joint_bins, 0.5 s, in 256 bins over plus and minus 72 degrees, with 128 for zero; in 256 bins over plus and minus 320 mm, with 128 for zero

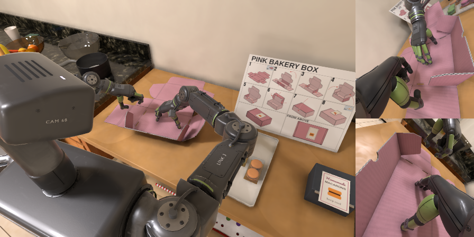R joints 80 15 -90 69 104 -52 -38, 530 55 15, 1 3 -100, 11 99 3, 96, tips 15 -12 122, 21 104 125, 3 109 125, -13 106 122, -28 104 102. L joints 84 63 -91 96 115 -40 -39, 523 220 73, 13 -19 -97, -52 82 -23, 29, tips 16 -17 107, 16 -78 107, 7 -44 74, -10 -40 66, -21 -39 60. Torso joints 388. Base. Camera -79 -308 714, 64 33 -69, 40 -92 -7

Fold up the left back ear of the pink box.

128 128 128 129 128 128 129 238 128 128 128 128 128 128 128 127 128 128 128 128 128 128 128 119 98 136 63 145 111 92 77 128 128 128 128 128 128 128 128 128 128 128 128 128 128 128 127 128 128 128
